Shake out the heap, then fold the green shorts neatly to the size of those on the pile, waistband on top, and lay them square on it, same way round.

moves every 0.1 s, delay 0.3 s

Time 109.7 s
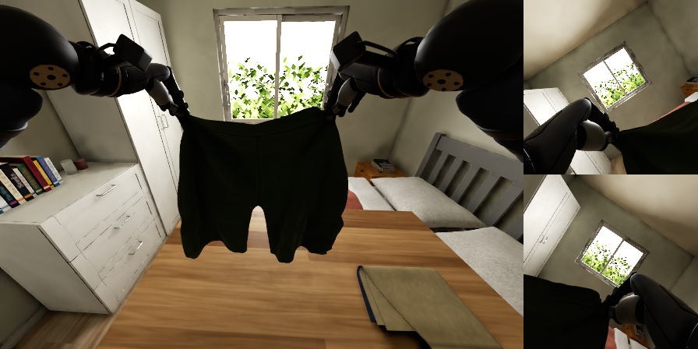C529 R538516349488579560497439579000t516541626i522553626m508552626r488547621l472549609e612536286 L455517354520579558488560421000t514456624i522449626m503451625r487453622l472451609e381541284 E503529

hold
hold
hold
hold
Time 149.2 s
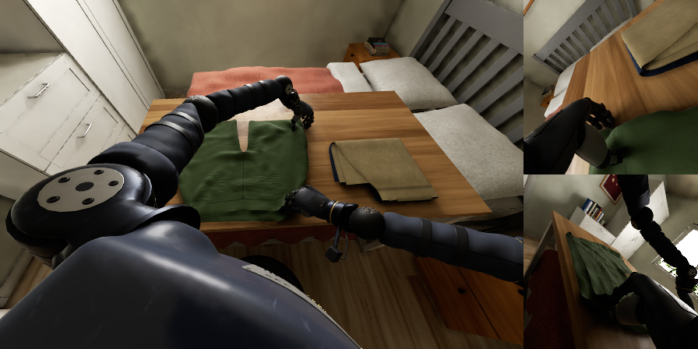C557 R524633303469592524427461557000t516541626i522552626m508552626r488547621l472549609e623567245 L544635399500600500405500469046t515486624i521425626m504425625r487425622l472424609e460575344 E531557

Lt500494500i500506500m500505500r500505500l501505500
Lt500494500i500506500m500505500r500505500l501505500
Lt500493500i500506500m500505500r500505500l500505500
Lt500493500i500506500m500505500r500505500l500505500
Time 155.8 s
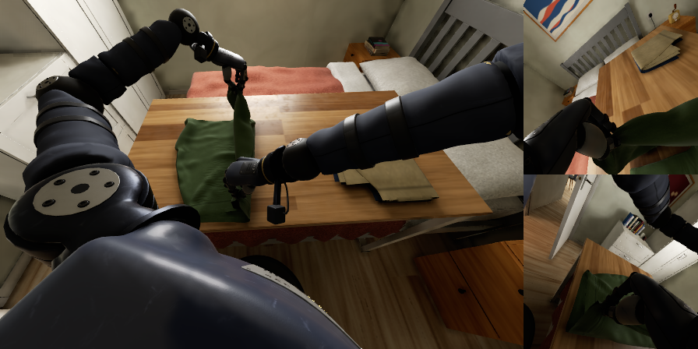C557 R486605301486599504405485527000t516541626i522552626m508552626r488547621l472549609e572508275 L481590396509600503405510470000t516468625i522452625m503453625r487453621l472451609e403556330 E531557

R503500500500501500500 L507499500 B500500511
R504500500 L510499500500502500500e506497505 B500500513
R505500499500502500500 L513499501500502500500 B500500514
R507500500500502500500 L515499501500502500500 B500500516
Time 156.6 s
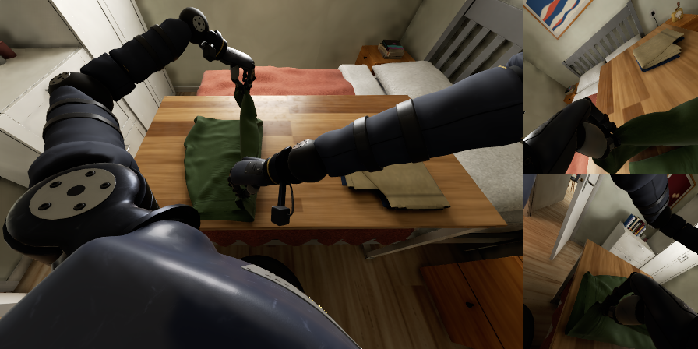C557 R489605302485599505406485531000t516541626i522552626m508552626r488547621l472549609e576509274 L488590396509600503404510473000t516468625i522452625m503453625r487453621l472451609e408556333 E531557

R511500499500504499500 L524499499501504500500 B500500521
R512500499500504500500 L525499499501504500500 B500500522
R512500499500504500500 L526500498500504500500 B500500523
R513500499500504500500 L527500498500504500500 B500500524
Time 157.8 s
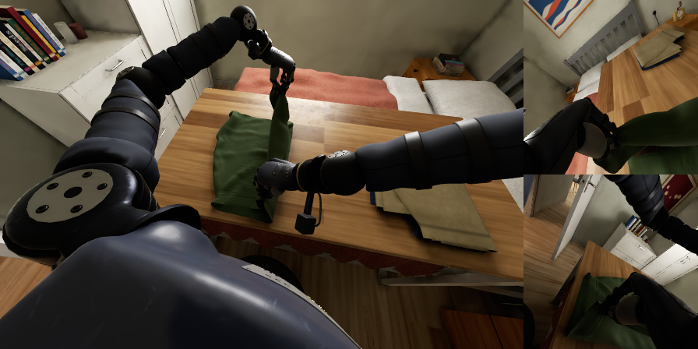C557 R504605301487599507414485548000t516541626i522552626m508552626r488547621l472549609e593513268 L521590394510600500401510492000t516467625i522452625m503453625r487453621l472451609e433559345 E531557

R512499497500504500500 L525499494500504500500 B500500519
R511500497500504499500 L524499494500504500500 B500500518
R510500497500504499500 L522499494500504500500 B500500516
R509500498500504500500 L520500494500503500500 B500500514
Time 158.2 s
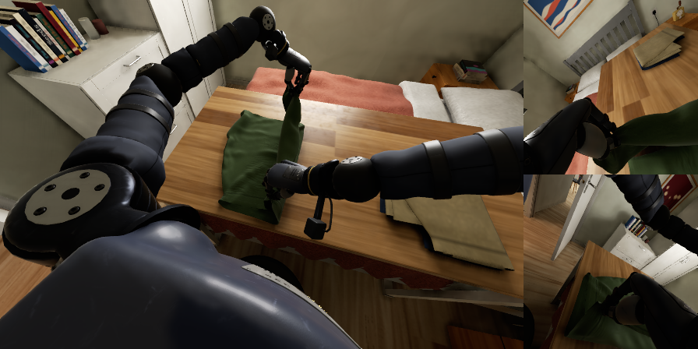C557 R509605300487599508417485553000t516541626i522552626m508552626r488547621l472549609e599515265 L533590392510600500400510498000t516467625i522452625m503453625r487453621l472451609e443558347 E531557

R508499497500503500500 L519500494500503500500 B500500513
R508500497500503500500 L517500495501503500500 B500500511
R507500498 L515499495501503499500 B500500509
R506500498499502500500 L513499496500502500500 B500500507
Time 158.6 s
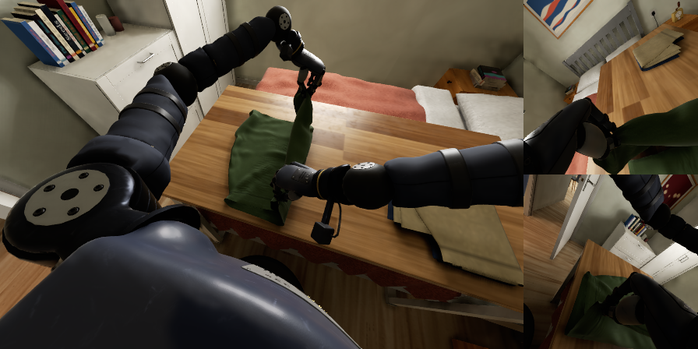C557 R514605299488599509420485559000t516541626i522552626m508552626r488547621l472549609e603516262 L543590389510600499401510504000t516467625i522452625m503453625r487453621l472451609e452558348 E531557

R505500498 L511500496500502500500 B500500505
R504500498500501500500 L508500497 B500500503
R503499498500501500500 L506500498500501500500
R502499499500501500500 L505499498
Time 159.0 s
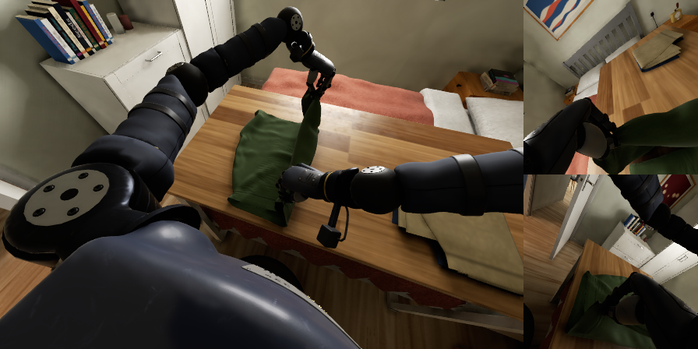C557 R517605298488599509423485562000t516541626i522552626m508552626r488547621l472549609e606517260 L550590387510600499401510508000t516467625i522452625m503453625r487453621l472451609e458558348 E531557

R501500499500501500500 L504499498
R501500499 L503499499
hold
hold
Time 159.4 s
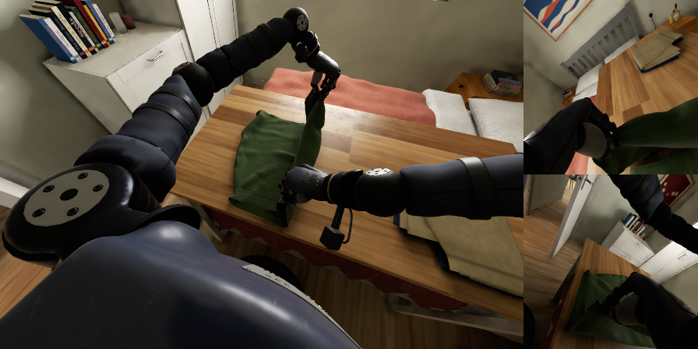C557 R519605298489599509424485563000t516541626i522552626m508552626r488547621l472549609e607517258 L553590386510600499401510510000t516467625i522452625m503453625r487453621l472451609e461558348 E531557

hold
E499500
E487500
E467500
E453500
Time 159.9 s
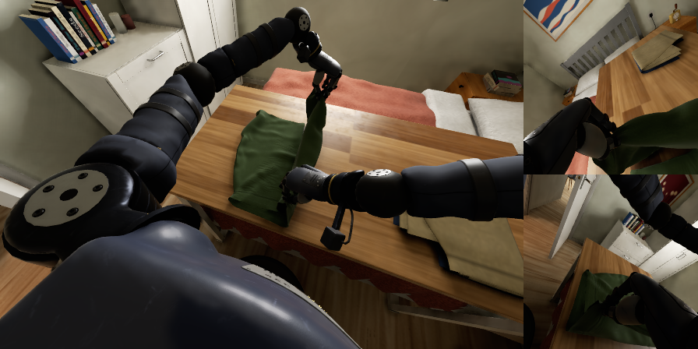C557 R519605298488599509424485563000t516541626i522552626m508552626r488547621l472549609e608518258 L554590386510600499401510510000t516467625i522452625m503453625r487453621l472451609e462558348 E531557

E458500
hold
hold
hold
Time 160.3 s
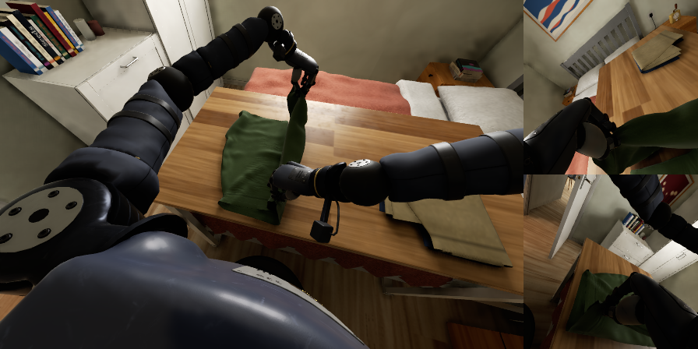C557 R510605300487599508416485553000t516541626i522552626m508552626r488547621l472549609e603518272 L532590392510600500401510497000t516467625i522452625m503453625r487453621l472451609e446558341 E524557

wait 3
R499500500 L499500500
R494501501500499499500 L491503501500500499500
R488503501499499498500 L481506502500499497500
R483504502499499498500 L473507504500498496500
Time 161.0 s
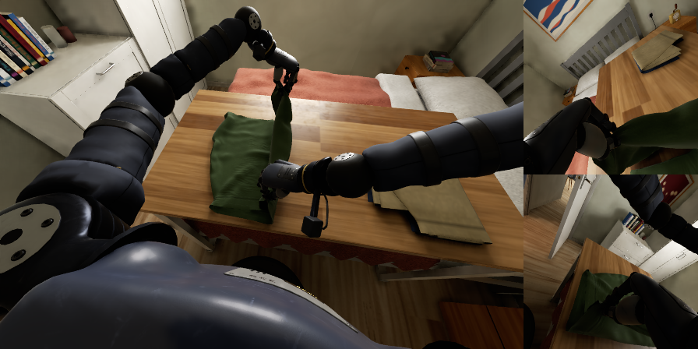C557 R506605300487599507413485547000t516541626i522552626m508552626r488547621l472549609e601518278 L522590393510600501401510490000t516467625i522452625m503453625r487453621l472451609e440558338 E520557

R480504503499498498500 L469508505501498497500
R479504503499498498500 L469509505501499497500
R479504503499499498500 L468509505500499496500
R479505503499499498500 L467510505500499497500
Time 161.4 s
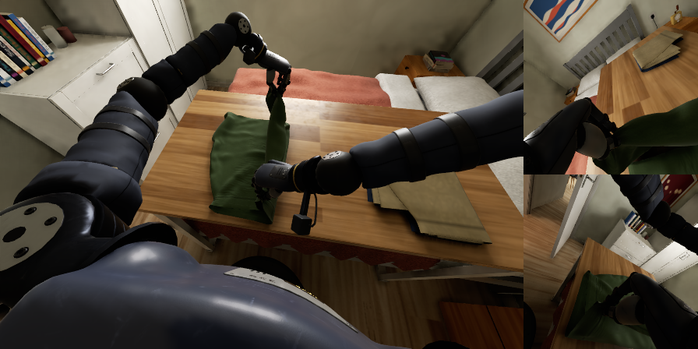C557 R501606301489599506412487546000t516541626i522552626m508552626r488547621l472549609e595517282 L515592395513599501401513489000t516467625i522452625m503453625r487453621l472451609e433561337 E520557

R479506503499499498500 L466511505500499497500e478505491
R479506503499499498500 L467511505500499497500
R480506503499498498500 L469512505501499497500
R482506503e482508508 L472512504501498497500
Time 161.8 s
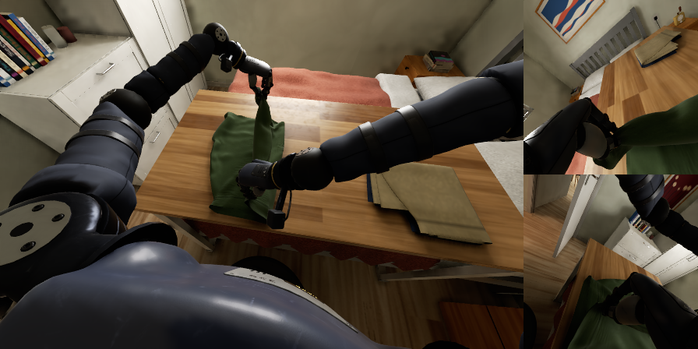C557 R492608302492600504411491545000t516541626i522552626m508552626r488547621l472549609e584516287 L501596397518598502402518487000t516467625i522452625m503453626r487453621l472451609e423565333 E520557

R483507502500499499500e489515509 L474512504500498497500
R485508502499499498500e491517509 L478514504500499497500
R486509502e492520509 L480516503501499496500
R487511502500500499500e494524509 L480518503501499496500
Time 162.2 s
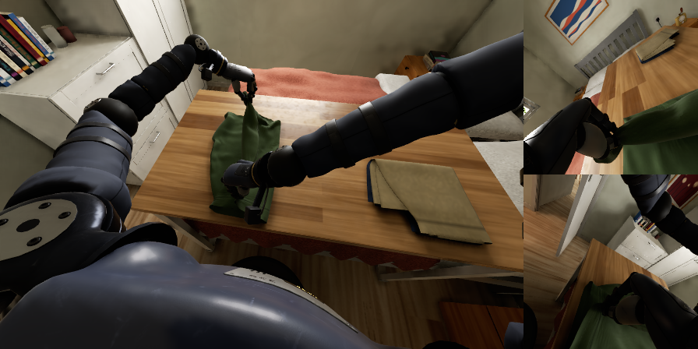C557 R484611304495600503410494543000t516541626i522552626m508552626r488547621l472549609e574517291 L488602399523597504404523486000t516467625i522452625m503453626r487453621l472451609e415568329 E520557

R487514502500500499500e494526509 L480520503501499496500
R487514502e494528508 L482521503501498496500
R488514502499500499500e495528507 L484521502500498497500
R490514501e495527505 L485520502500499497500
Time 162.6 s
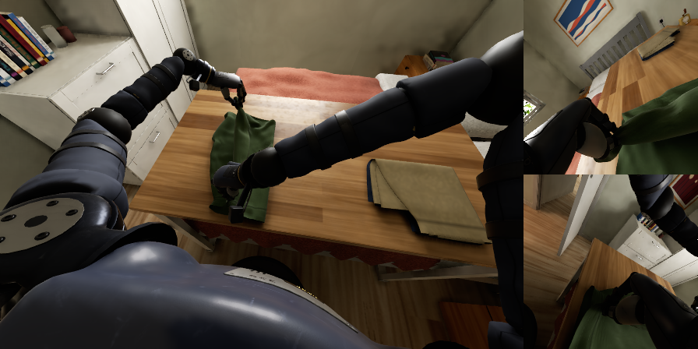C557 R477615305497600502409497542000t516541626i522552626m508552626r488547621l472549609e570526295 L478609401528596505406529484000t516467625i522452625m503453626r487453621l472451609e411572326 E520557

R490513501500500499500e495527504 L486519502501499496500
R491512501500500499500e495522503 L488516501501499496500
R493509501499500499500e495515502 L490513501501499497500
R496505500e498509501 L494508501500499498500
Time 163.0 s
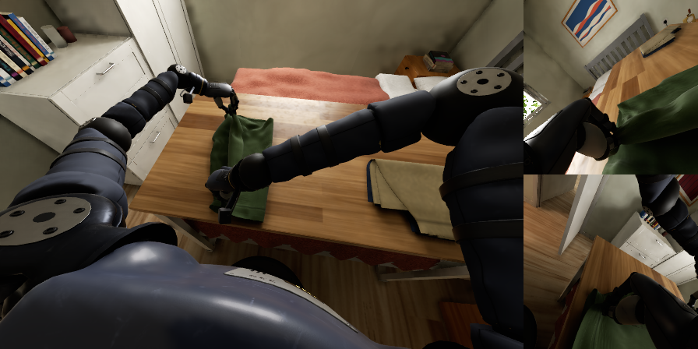C557 R472622306499600500409498542000t516541626i522552626m508552626r488547621l472549609e567538298 L471618402533594506408534482000t516467625i522452625m503453626r487453621l472451609e409576323 E520557

hold
hold
hold
hold
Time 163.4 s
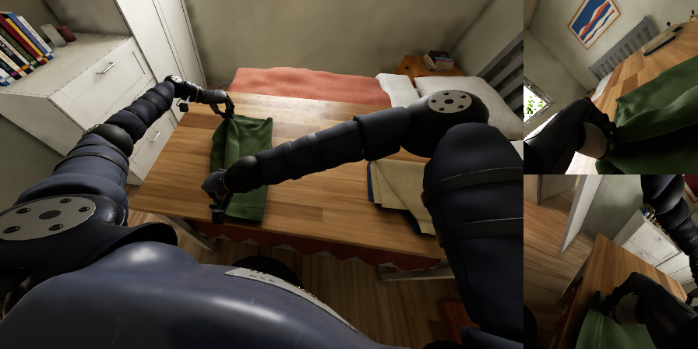C557 R469625306500600500409500542000t516541626i522552626m508552626r488547621l472549609e565545299 L467623403538592508410539481000t516467624i522452625m503452626r487453621l472451609e409579322 E520557

hold
hold
L500499500
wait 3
R499501500500500499500e498503501 L498501500501499496500
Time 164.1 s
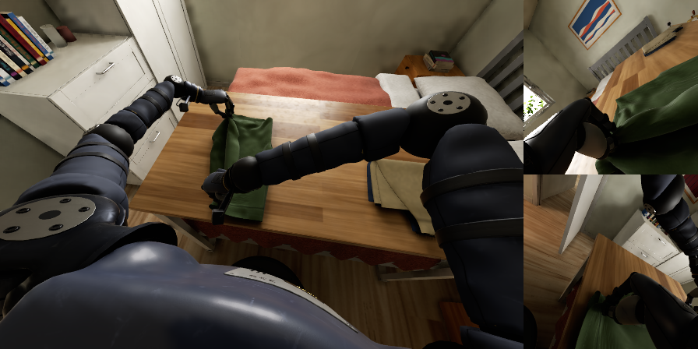C557 R469625306500600500409500542000t516541626i522552626m508552626r488547621l472549609e565545299 L467623403538592508410539481000t516467624i522452625m503452626r487453621l472451609e409579322 E520557

R498503501499500498500e496506501 L496503501502498493500e498505495
R497505501499500497500e495508501 L495505501503497492500
R496505501499500497500e494510501 L494507501502497492500
R495504502499500497500e494508501 L494505502502497492500
R496506501499500498500e494511500 L496507501502498492500e500509497
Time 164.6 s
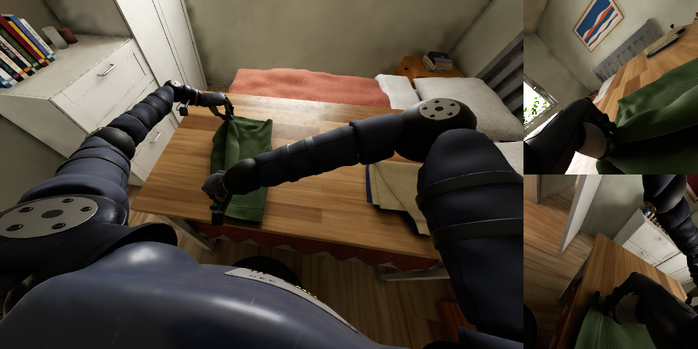C557 R468627307501600499409501542000t516541626i522552626m508552626r488547621l472549609e564548300 L466625403543590510412544480000t516467624i522452625m503452626r487453621l472451609e409581321 E520557

R496505502499500498500e495510500 L495505502503498492500e505509497
R496505502498500498500e495510500 L495505502503497492500e506511497
R497505501498500497500e494509500 L496506501502497492500
R498503501e495508500 L496504501502498493500
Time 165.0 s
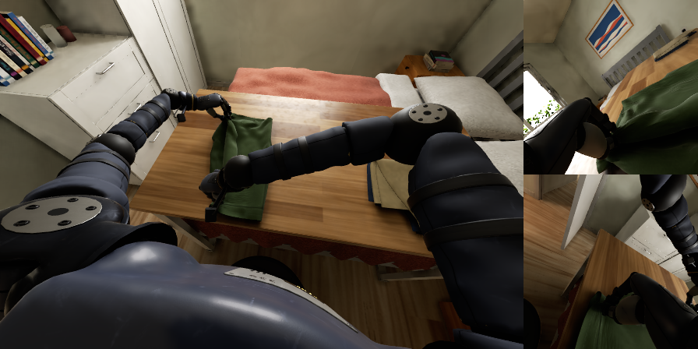C557 R467628307505600498410506542000t516541626i522552626m508552626r488547621l472549609e562551300 L465626404553584514419555478000t516467624i522452625m502452626r487453621l472451609e408584319 E520557

R499501501500500499500e497505500 L498503501501499495500
R500500500e498502500
Re500500500 L501499500
hold
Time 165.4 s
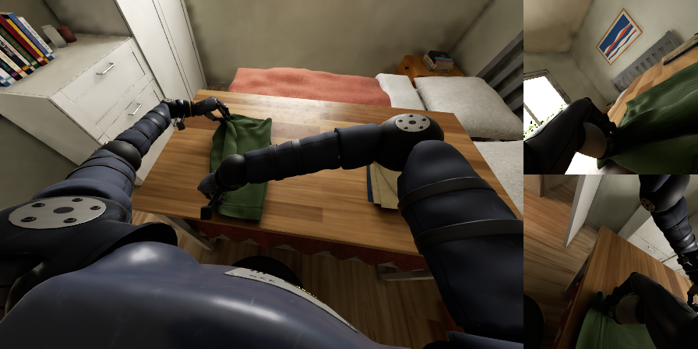C557 R465630308509600496410510542000t516541626i522552626m508552626r488547621l472549609e560555300 L463628404562576519427565478000t516467624i522452625m502452626r487453621l472451609e410589317 E520557

hold
Rt504543476i497475488m497487493 Lt504459480i496522488m503512493
Rt503530485i498484493m496493496r499506501l499505501 Lt503469487i498513494m502504496r500495501l499495501
Rt500505495i499504499m497505498r500511501l498513501 L500500500t500491496i499495499m501490499r500489501l498486501
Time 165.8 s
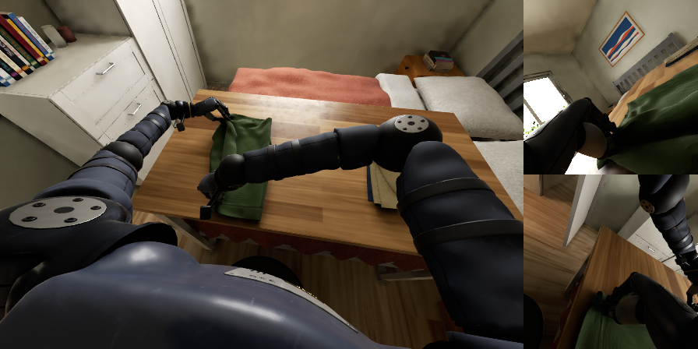C557 R465630308509600496410510542000t516541626i522552626m508552626r488547621l472549609e560555300 L463628405563575519428566478000t516467624i522452625m502452626r487453621l472451609e411589318 E520557

Rt499486499i499513500m497514500r500520501l499519500 Lt499507500i500483501m500482500r499481501l500480500
Rt499482499i499516499m499514499r500518500l500515500 Lt499511500i502482500m501486499r500486500
Rt500481500i500515498m498514500r500513499l501508499 Lt499514501i501483499m501487499r501492499l501492499
R500500500t500492500i500506499m499506500r500505499l501505499 Lt500507500i500493499m501494499r501494499l501496499
Rt500499500i500501500r500501500 Lt500502501i500499500m500497501
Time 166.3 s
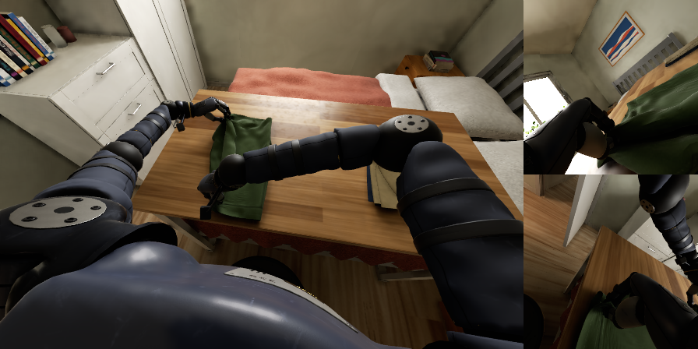C557 R465630308509600496410510542002t515540623i521557626m505558625r487558622l471561610e560555300 L463628405563575520428566478006t516464623i520444625m503442625r487442622l471439610e411589318 E520557

Lm500500501
Rm500499500 Lt500499500
Li500501500
hold
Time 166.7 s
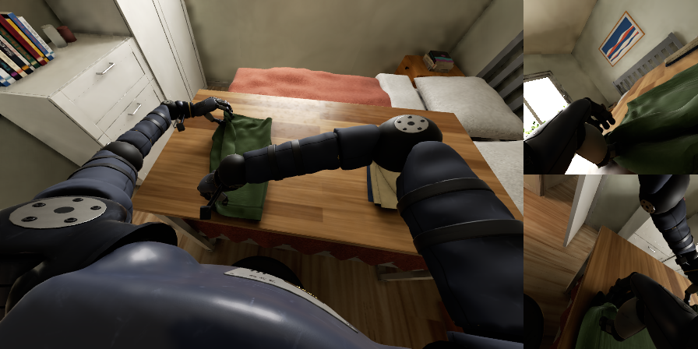C557 R465631308509600496410510542031t515523624i521570625m504570625r487570621l472571609e560555300 L463628405563575520428566478032t515477624i521429625m504430625r488431621l472429609e411589318 E520557

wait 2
R499496500e501503500 L495499499500500501500
R497491500501500501500e503507499 L490498498499500503500
R496488500501500502500e504509499 L487497497499500503500
R496486500501500502500e506513498 L486496496499500503500
R497486500501500502500e504513498 L486496496499500503500
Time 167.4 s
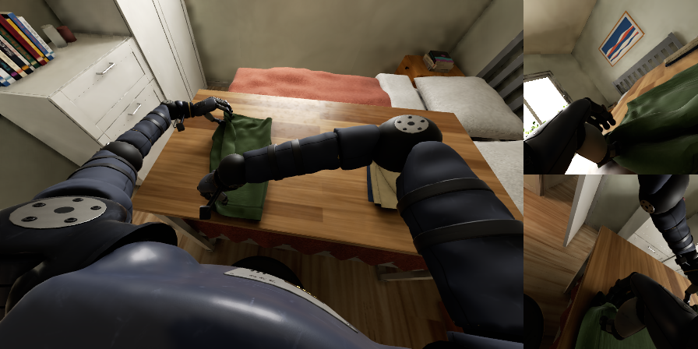C557 R465630308509600496410510542029t515524624i521569625m504569625r487570622l472571609e560555300 L462628404563575520428566478029t515475624i521431625m504431625r488430621l472429609e410589317 E520557

R498485501501500502500e505511498 L488494495499500503500
R503484501501501502500e509513497 L490493493498501506500
R509481502501502501500e513514496 L491489491498502509500
R516480502500502501500e516509496 L492483489498503510500
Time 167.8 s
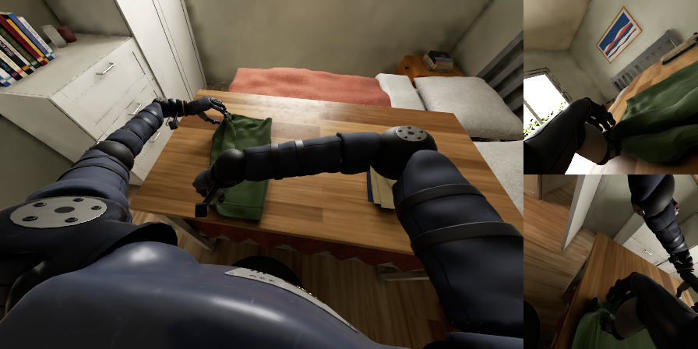C557 R463624308506600498410506542029t515524624i521569625m504569625r487570622l472571609e562561299 L456627403559579518425562476029t515475624i521431625m504431625r488430621l472429609e406587316 E520557

R522479504500503501500e523501496 L493479487497503510500
R526478505501503501500e527493496 L493476486497502510500
R528478506501502501500e528487496 L493475485498502510500
R528479506500502501500 L494476485497503510500
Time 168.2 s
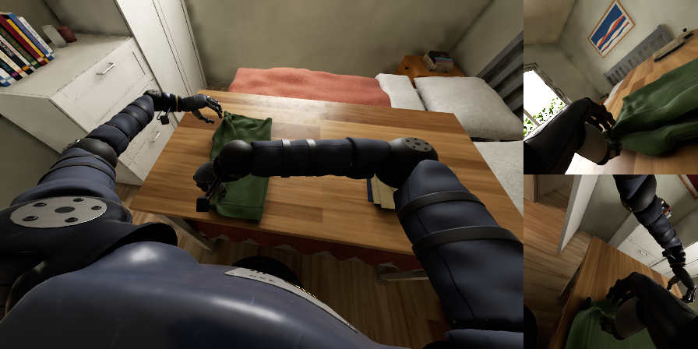C557 R467616309504600498410504544029t515524624i521569625m504569625r487570622l472571609e568566297 L451623399550586515418552477029t515475624i521431625m504431625r488430621l472429609e399581313 E520557

R527480505500503501500 L495477487497503510500
R524482504500503501500 L496480489497503510500
R519486504501502501500 L496484491497502509500
R510492502 L497491495498501506500
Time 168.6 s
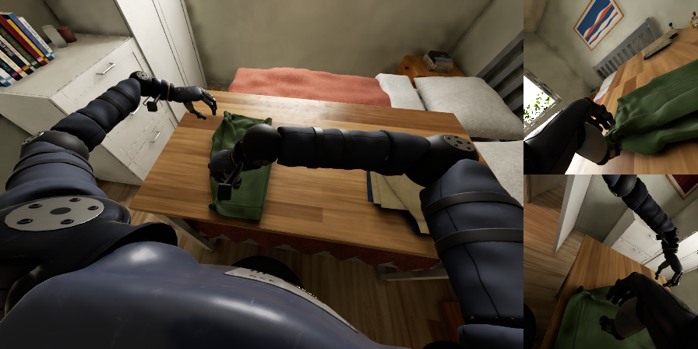C557 R478607312502600499412502548029t515524624i521569625m504569625r487570622l472571609e580562295 L448612393536593509410537478029t515475624i521431625m504431625r488430621l472429609e391572310 E520557

R503498500
hold
hold
hold
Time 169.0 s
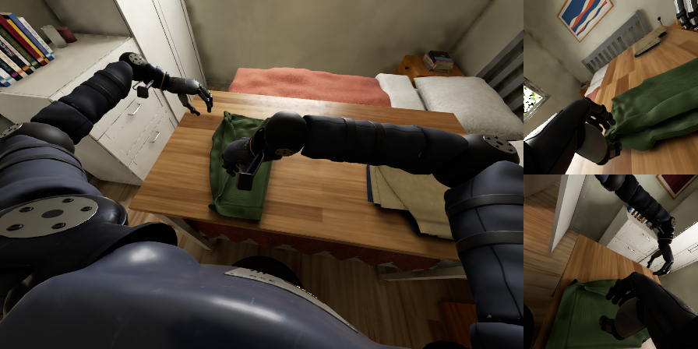C557 R486601313500600501414500551029t515524624i521569625m504569625r487570622l472571609e587559293 L445606389524597505405524480029t515475624i521431625m504431625r488430621l472429609e388567310 E520557

hold
L501500499
L502500499
hold
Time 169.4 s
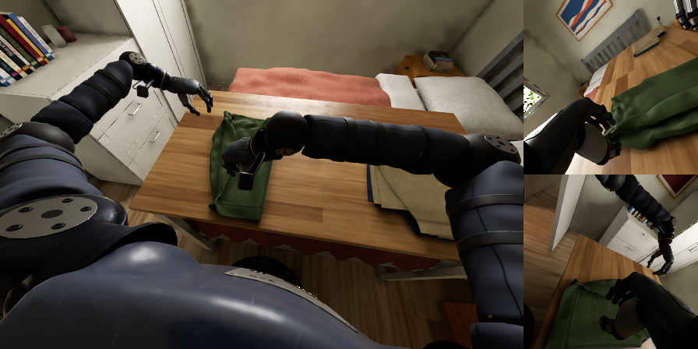C557 R487601313500600500414500551029t515524624i521569625m504569625r487570622l472571609e588559293 L445606389524597505405524480029t515475624i521431625m504431625r488430621l472429609e389567309 E520557

hold
hold
R510501508500500501500
R520502516500499501500
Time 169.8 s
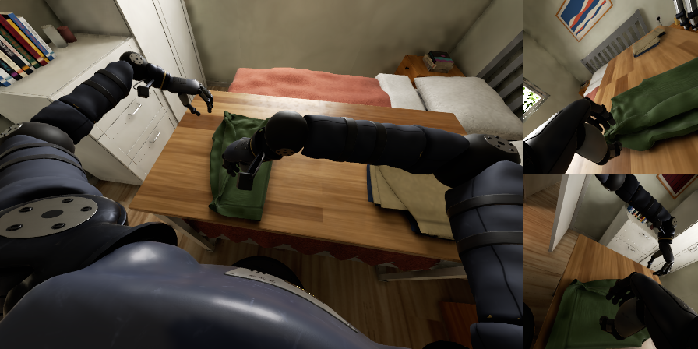C557 R486601313500600500414500551029t515524624i521569625m504569625r487570622l472571609e588559293 L446606388524597505405524480029t515475624i521431625m504431625r488430621l472429609e389567309 E520557

R526503520501498502500
R529503522501498502500
R532503525501498502500
R533503527
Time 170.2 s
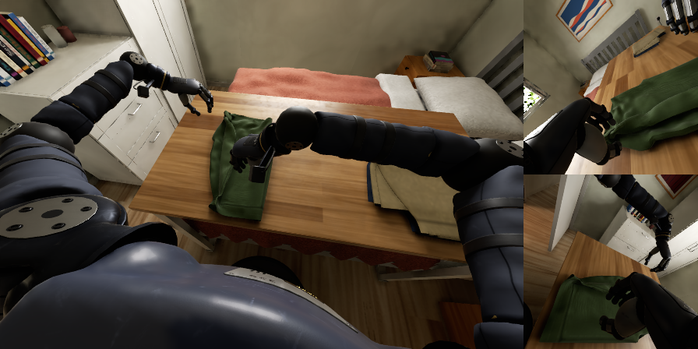C557 R492601318499600501413499550029t515524624i521569625m504569625r487570622l472571609e592560291 L446606388524597505405524480029t515475624i521431625m504431625r488430621l472429609e389567309 E520557

R534504527501498501500
R535504527501498502500
R535504527501498502500e514502489
R533504526501498501500
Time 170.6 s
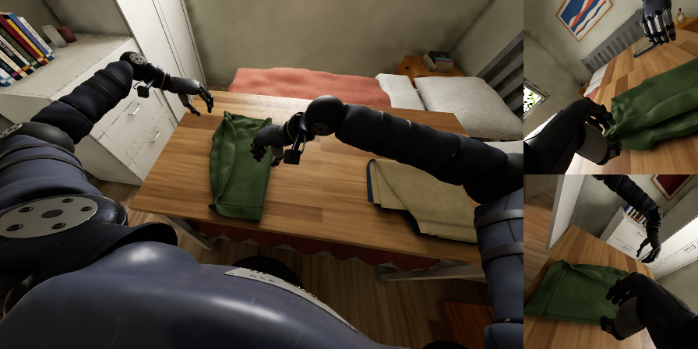C557 R506603329496600502412496547029t515524624i521569625m504569625r487570622l472571609e601562285 L446606388524597505405524480029t515475624i521431625m504431625r488430621l472429609e389567309 E520557

R530503525501498501500
R528503523501498502500
R525503519501498502500
R520503515
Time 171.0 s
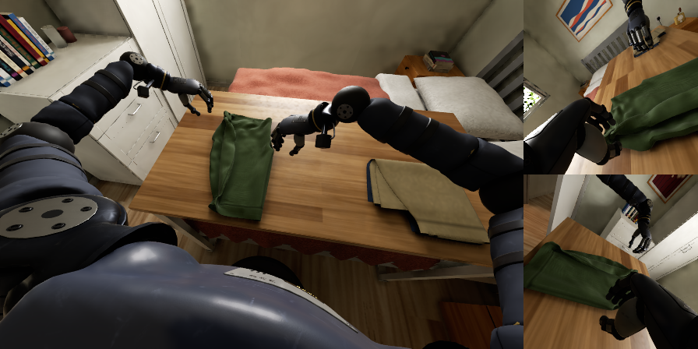C557 R520605341494600503411493544029t515524624i521569625m504569625r487570622l472571609e607563280 L446606388524597505405524480029t515475624i521431625m504431625r488430621l472429609e389567309 E520557

R511502508
hold
R500499500
hold
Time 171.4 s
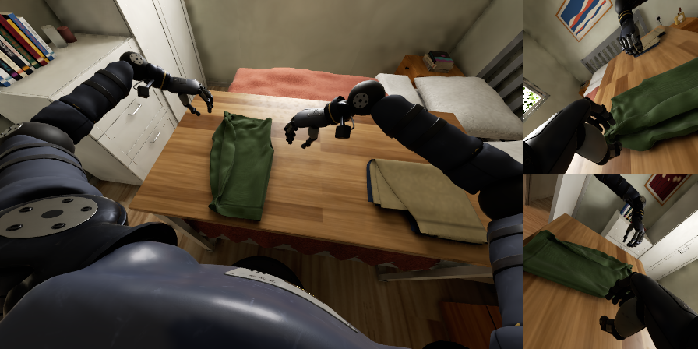C557 R530606349491600504410490542029t515524624i521569625m504569625r487570622l472571609e608566279 L446606388524597505405524480029t515475624i521431625m504431625r488430621l472429609e389567309 E520557

hold
hold
L505501493500502502500t500509500i500491500m500491500r500491500l500492500
L510503486500504505500t500517500i500483500m500483500r500483500l500482500
L514505481500505507500t500524500i500476500m500478500r500481501l500480499
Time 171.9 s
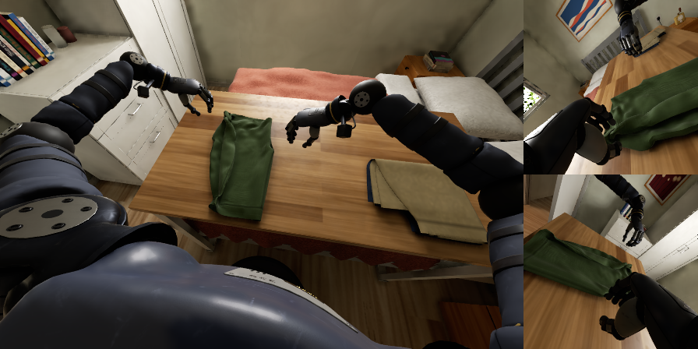C557 R531606349491600504410491542029t515524624i521569625m504569625r487570622l472571609e608566279 L446606388524597505405524480029t515475624i521431625m504431625r488430621l472429609e389567309 E520557

L516505478499505507500t501523501i500475500m500475500r500478501l500480495
L517505476499505506500t500518500m500481500r500484500l500488495
L517505475499505506500t500510499i500491499r500488499l500492496
L518506474499504507500r500494499
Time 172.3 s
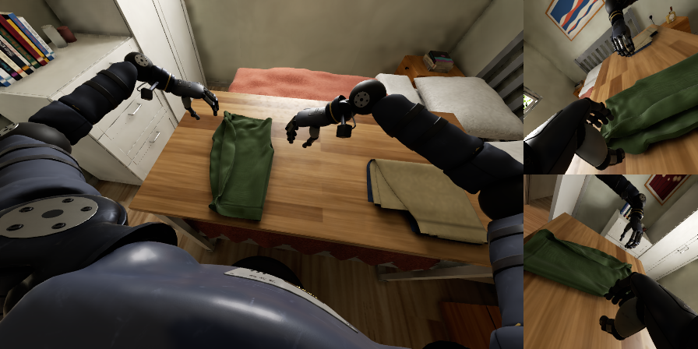C557 R531606349492600504410491542029t515524624i521569625m504569625r487570622l472571609e608566279 L450607383518598504403518485061t515491624i521414626m504415626r488415622l472412609e388566308 E520557

L518506474500504507500l499495497
L518507476500505506500t500501500
L517508477499505506500
L515508479499505506500e503499504
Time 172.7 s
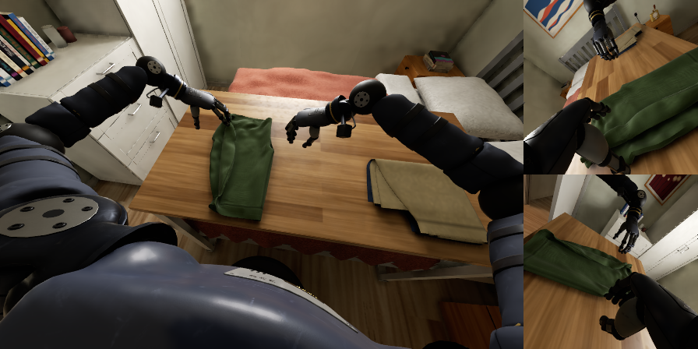C557 R531606349492600504410491542029t515524624i521569625m504569625r487570622l472571609e608566279 L457610372508600502401508491096t515509624i521397625m504396626r488397622l472401605e386565307 E520557

L513508483499504506500
L510508487499504506500
L507509490499505506500
L504512494500503504500
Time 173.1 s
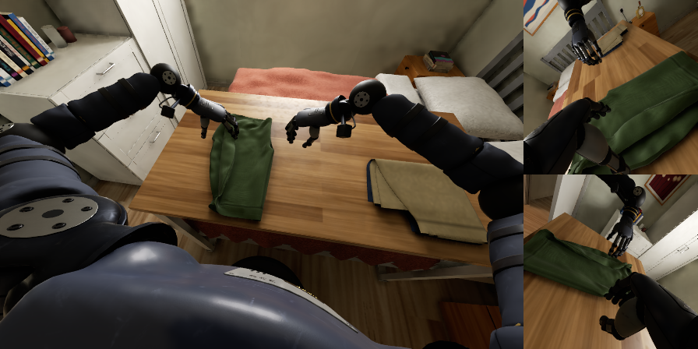C557 R531606349492600504410491542029t515524624i521569625m504569625r487570622l472571609e608566279 L464613362498600501400498499096t515510624i521396625m504396626r488396622l472401605e386565307 E520557

L502514497
L501516498
L501518498
L501519498
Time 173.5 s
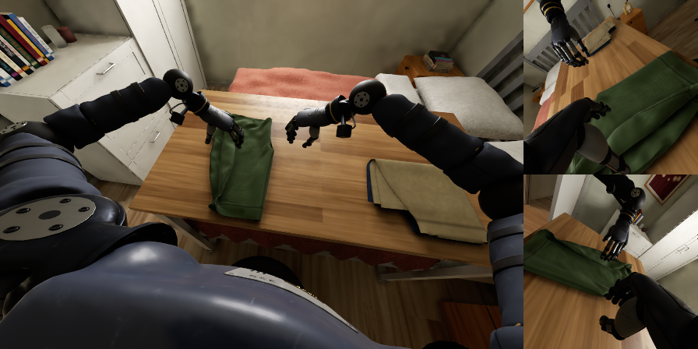C557 R531606349492600504410491542029t515524624i521569625m504569625r487570622l472571609e608566279 L466618358490599500401490504096t515510624i521396625m504396626r488396622l473401605e389567309 E520557

L501519498
L501516499
L500513499
L500507500
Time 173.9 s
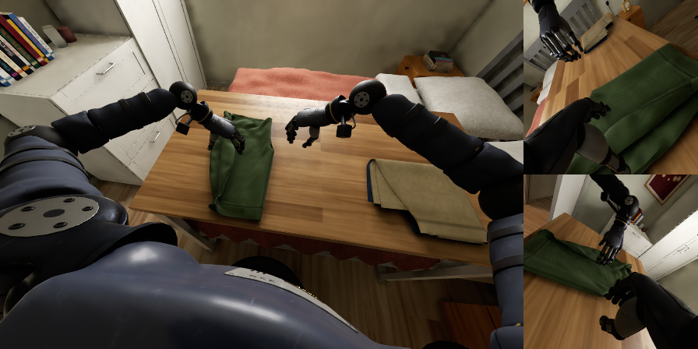C557 R531606349492600504410491542029t515524624i521569625m504569625r487570622l472571609e608566279 L467625357490599500401490504096t515510624i521396625m504396626r488396622l473401605e389569309 E520557

hold
hold
hold
hold
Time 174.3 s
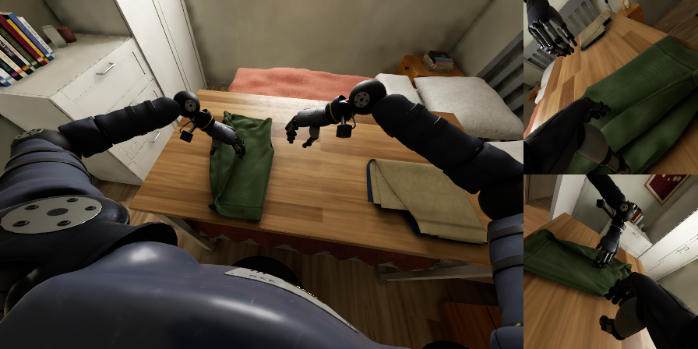C557 R531606349492600504410491542029t515524624i521569625m504569625r487570622l472571609e608566279 L467631356490599500401490504096t515510624i521396625m504396626r488396622l473401605e390571309 E520557

hold
L499500500
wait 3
L495500501
L489500502
L485500502
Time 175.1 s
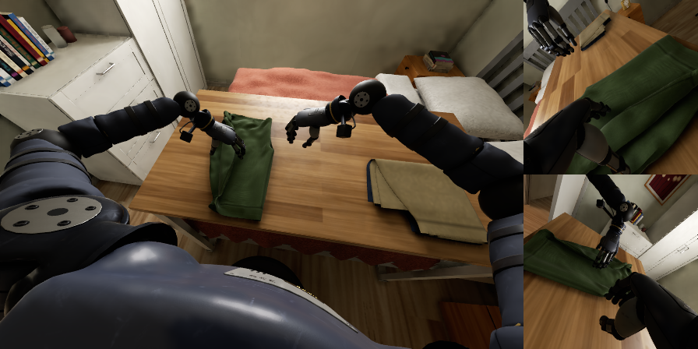C557 R531606349492600504410491542029t515524624i521569625m504569625r487570622l472571609e608566279 L467631357490599501401490504096t515510624i521396625m504396626r488396622l473401605e389571309 E520557

L484500502
L483500503
L483500503
L482500502
